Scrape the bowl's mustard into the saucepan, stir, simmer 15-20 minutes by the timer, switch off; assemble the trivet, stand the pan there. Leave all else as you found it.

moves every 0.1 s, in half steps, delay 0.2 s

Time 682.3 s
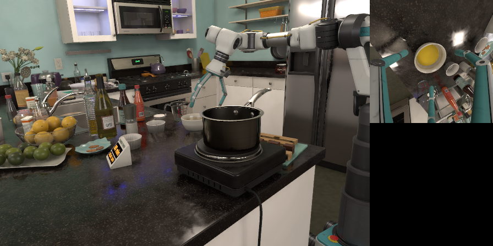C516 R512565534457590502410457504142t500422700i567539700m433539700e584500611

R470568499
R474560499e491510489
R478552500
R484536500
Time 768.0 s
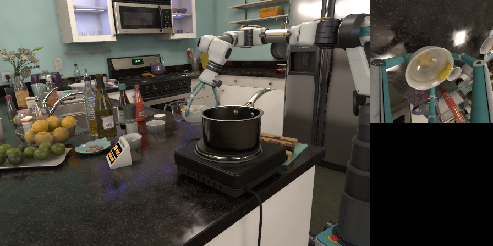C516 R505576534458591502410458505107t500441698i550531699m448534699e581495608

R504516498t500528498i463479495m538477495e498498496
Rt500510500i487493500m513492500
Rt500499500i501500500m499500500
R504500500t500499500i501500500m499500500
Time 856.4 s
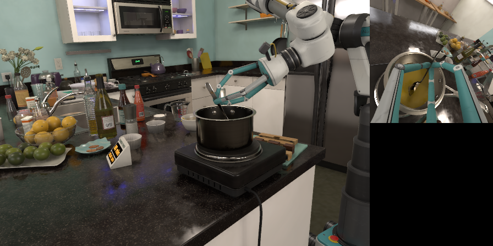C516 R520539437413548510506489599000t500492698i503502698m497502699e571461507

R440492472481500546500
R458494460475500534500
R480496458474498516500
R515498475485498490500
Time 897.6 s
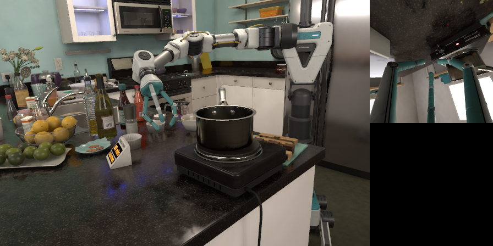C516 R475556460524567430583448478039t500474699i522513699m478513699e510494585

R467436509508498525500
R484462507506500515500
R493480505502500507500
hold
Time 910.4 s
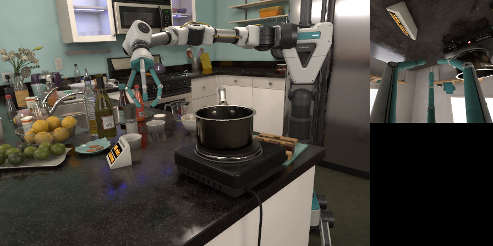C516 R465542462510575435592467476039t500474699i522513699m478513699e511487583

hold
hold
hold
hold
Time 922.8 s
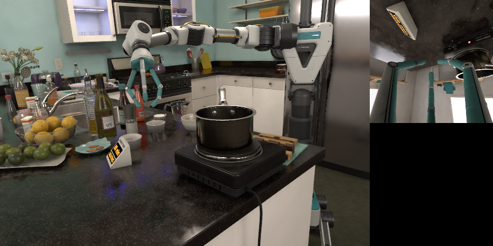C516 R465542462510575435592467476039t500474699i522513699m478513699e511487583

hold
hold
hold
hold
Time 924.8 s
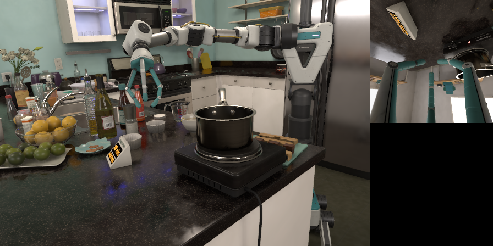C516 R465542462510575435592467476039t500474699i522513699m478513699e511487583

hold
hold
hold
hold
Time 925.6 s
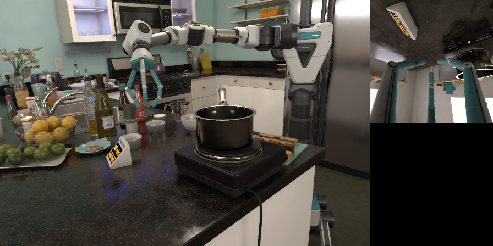C516 R465542462510575435592467476039t500474699i522513699m478513699e511487583

hold
hold
hold
hold
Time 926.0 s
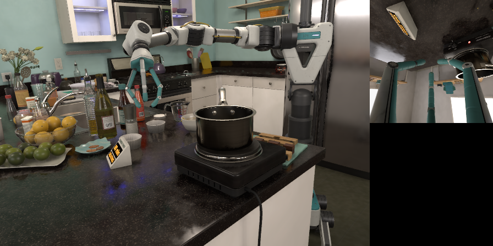C516 R465542462510575435592467476039t500474699i522513699m478513699e511487583

hold
hold
hold
hold
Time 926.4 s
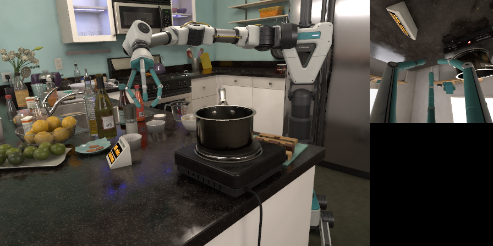C516 R465542462510575435592467476039t500474699i522513699m478513699e511487583

hold
hold
hold
hold
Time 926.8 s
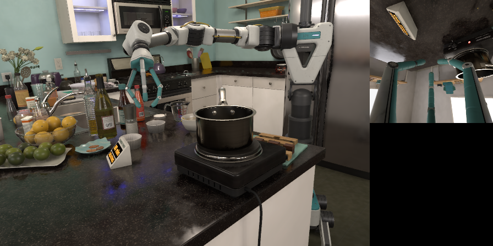C516 R465542462510575435592467476039t500474699i522513699m478513699e511487583

hold
hold
hold
hold
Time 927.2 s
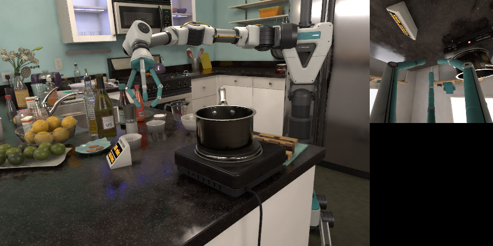C516 R465542462510575435592467476039t500474699i522513699m478513699e511487583

hold
hold
hold
hold
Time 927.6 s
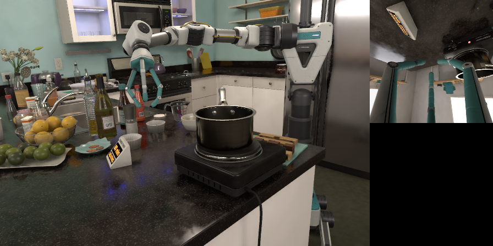C516 R465542462510575435592467476039t500474699i522513699m478513699e511487583

hold
hold
hold
hold
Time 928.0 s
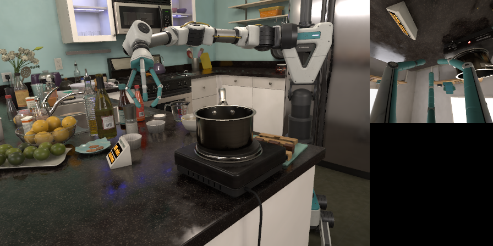C516 R465542462510575435592467476039t500474699i522513699m478513699e511487583

hold
hold
hold
hold
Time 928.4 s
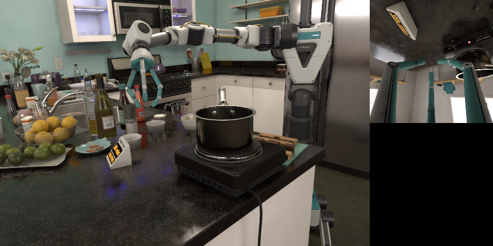C516 R465542462510575435592467476039t500474699i522513699m478513699e511487583

hold
hold
hold
hold
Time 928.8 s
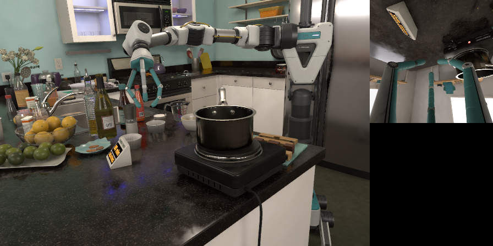C516 R465542462510575435592467476039t500474699i522513699m478513699e511487583

hold
hold
hold
hold
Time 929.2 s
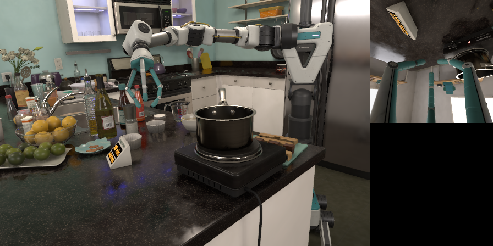C516 R465542462510575435592467476039t500474699i522513699m478513699e511487583

hold
hold
hold
hold
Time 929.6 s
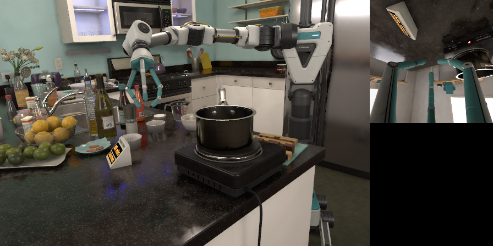C516 R465542462510575435592467476039t500474699i522513699m478513699e511487583

hold
hold
hold
hold
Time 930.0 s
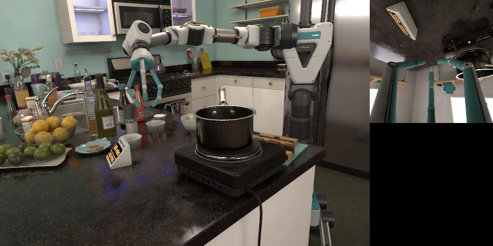C516 R465542462510575435592467476039t500474699i522513699m478513699e511487583

hold
hold
hold
hold
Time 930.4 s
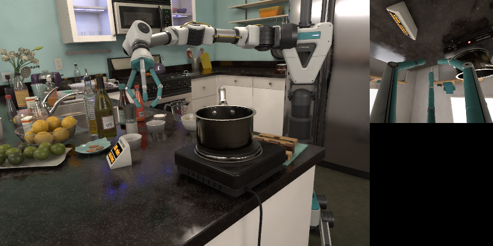C516 R465542462510575435592467476039t500474699i522513699m478513699e511487583

hold
hold
hold
hold
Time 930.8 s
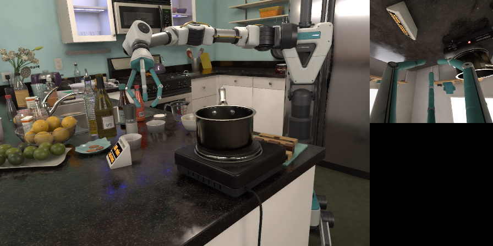C516 R465542462510575435592467476039t500474699i522513699m478513699e511487583

hold
hold
hold
hold
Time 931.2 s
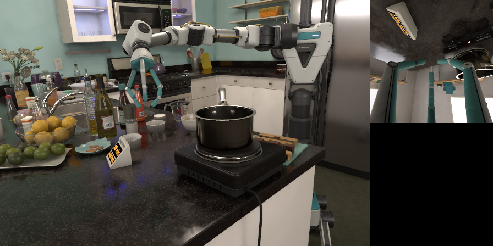C516 R465542462510575435592467476039t500474699i522513699m478513699e511487583

hold
hold
hold
hold
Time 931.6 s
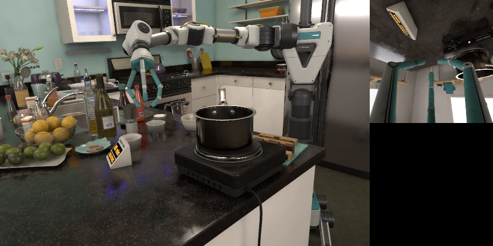C516 R465542462510575435592467476039t500474699i522513699m478513699e511487583

hold
hold
hold
hold
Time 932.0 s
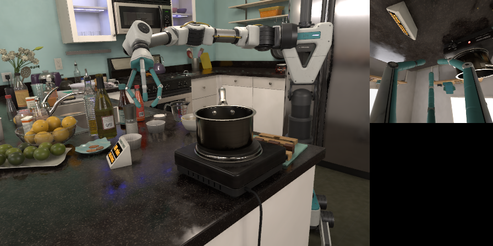C516 R465542462510575435592467476039t500474699i522513699m478513699e511487583

hold
hold
hold
hold
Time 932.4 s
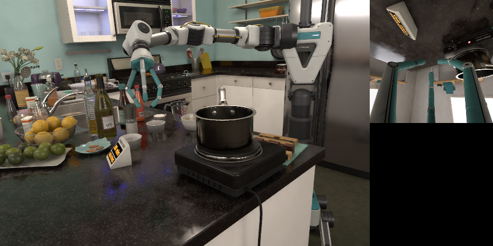C516 R465542462510575435592467476039t500474699i522513699m478513699e511487583

hold
hold
hold
hold
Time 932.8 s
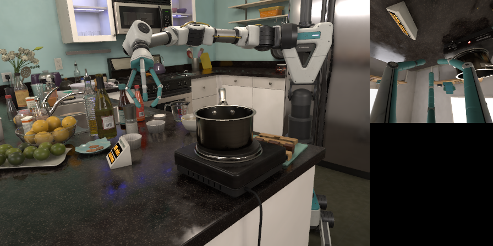C516 R465542462510575435592467476039t500474699i522513699m478513699e511487583

hold
hold
hold
hold
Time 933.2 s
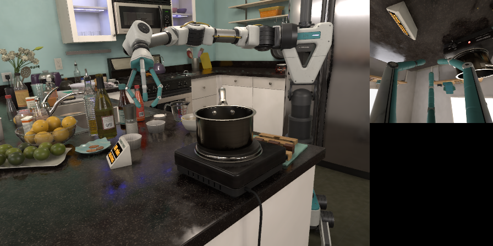C516 R465542462510575435592467476039t500474699i522513699m478513699e511487583

hold
hold
hold
hold
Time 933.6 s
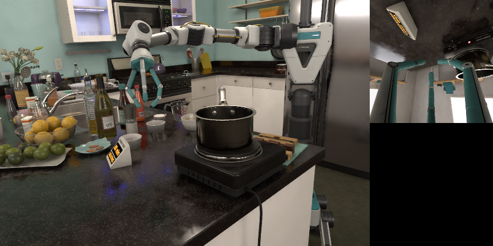C516 R465542462510575435592467476039t500474699i522513699m478513699e511487583

hold
hold
hold
hold
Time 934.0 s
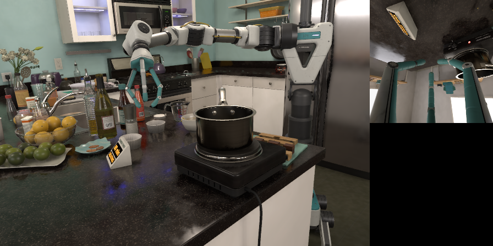C516 R465542462510575435592467476039t500474699i522513699m478513699e511487583

hold
hold
hold
hold
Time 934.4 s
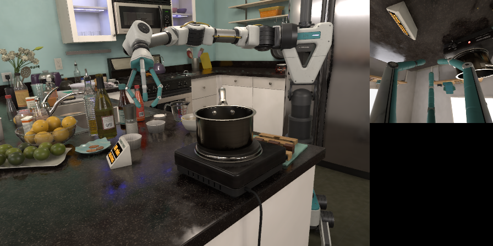C516 R465542462510575435592467476039t500474699i522513699m478513699e511487583

hold
hold
hold
hold
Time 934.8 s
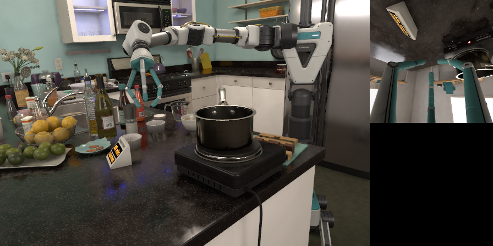C516 R465542462510575435592467476039t500474699i522513699m478513699e511487583

hold
hold
hold
hold
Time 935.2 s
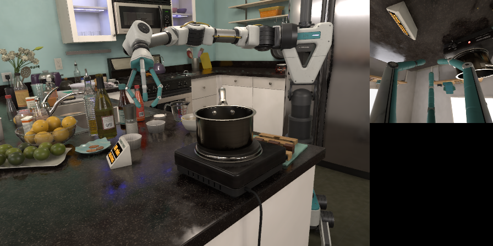C516 R465542462510575435592467476039t500474699i522513699m478513699e511487583

hold
hold
hold
hold
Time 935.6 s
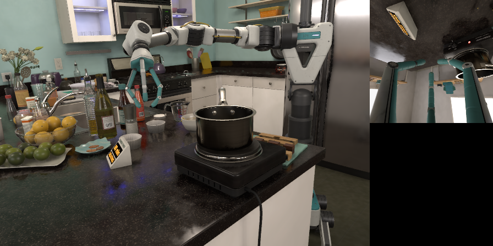C516 R465542462510575435592467476039t500474699i522513699m478513699e511487583

hold
hold
hold
hold
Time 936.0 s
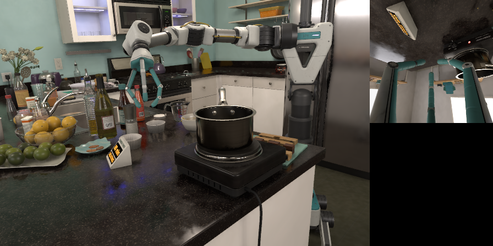C516 R465542462510575435592467476039t500474699i522513699m478513699e511487583

hold
hold
hold
hold
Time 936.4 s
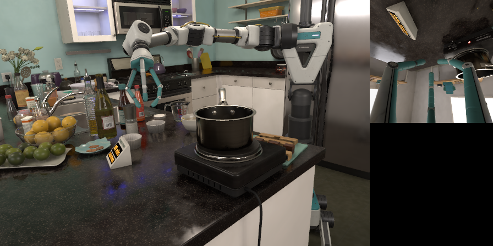C516 R465542462510575435592467476039t500474699i522513699m478513699e511487583

hold
hold
hold
hold
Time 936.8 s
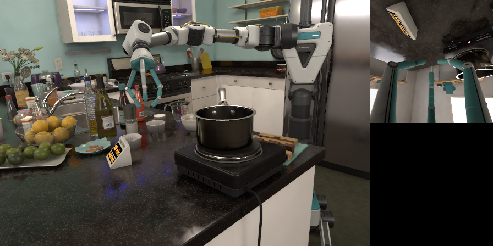C516 R465542462510575435592467476039t500474699i522513699m478513699e511487583

hold
hold
hold
hold
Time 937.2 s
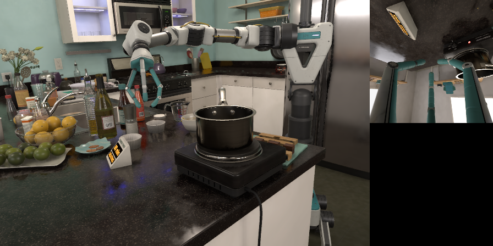C516 R465542462510575435592467476039t500474699i522513699m478513699e511487583

hold
hold
hold
hold
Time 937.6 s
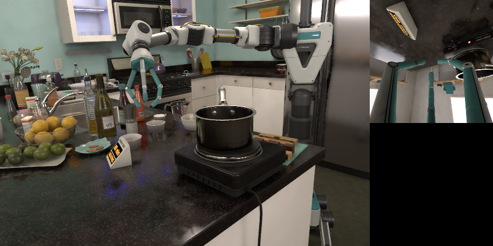C516 R465542462510575435592467476039t500474699i522513699m478513699e511487583

hold
hold
hold
hold
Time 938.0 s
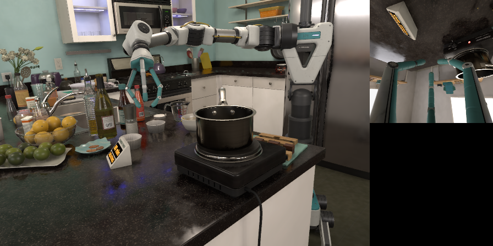C516 R465542462510575435592467476039t500474699i522513699m478513699e511487583

hold
hold
hold
hold
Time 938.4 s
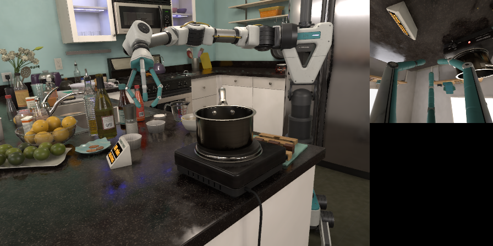C516 R465542462510575435592467476039t500474699i522513699m478513699e511487583

hold
hold
hold
hold
